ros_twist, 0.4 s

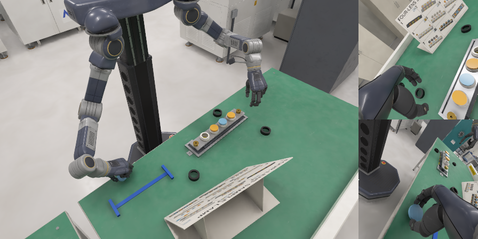R 324 -404 31, 0 -1 -100, 0 100 -1, 34, tips 15 22 124, 24 71 126, 7 71 125, -9 40 59, -21 39 54. L 480 242 172, -1 1 -100, -86 50 1, 51, tips 15 -14 124, 24 -80 125, 6 -80 125, -10 -40 66, -21 -39 60. Base. Camera 891 -544 906, -53 45 -72, 66 75 -3

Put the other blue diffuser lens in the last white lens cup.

right_twist: {linear: {x: 0.005, y: 0.020, z: 0.105}, angular: {x: 0.00, y: 0.00, z: -0.17}}
right_gripper: {position: 0.019}
right_thumb: {thumb_x: 0.000, thumb_y: 0.000, thumb_z: 0.000}
right_index: {index_x: 0.000, index_y: 0.000, index_z: 0.000}
right_middle: {middle_x: 0.000, middle_y: 0.000, middle_z: 0.000}
right_ring: {ring_x: 0.000, ring_y: 0.002, ring_z: -0.003}
right_little: {little_x: -0.001, little_y: 0.003, little_z: -0.003}
left_twist: {linear: {x: 0.000, y: 0.000, z: 0.000}, angular: {x: 0.00, y: 0.00, z: 0.00}}
left_gripper: {position: 0.051}
left_thumb: {thumb_x: 0.000, thumb_y: 0.000, thumb_z: 0.000}
left_index: {index_x: 0.000, index_y: 0.000, index_z: 0.000}
left_middle: {middle_x: 0.000, middle_y: 0.000, middle_z: 0.000}
left_ring: {ring_x: 0.000, ring_y: 0.000, ring_z: 0.000}
left_little: {little_x: 0.000, little_y: 0.000, little_z: 0.000}
cmd_vel: {linear: {x: 0.000, y: 0.000}, angular: {z: 0.000}}
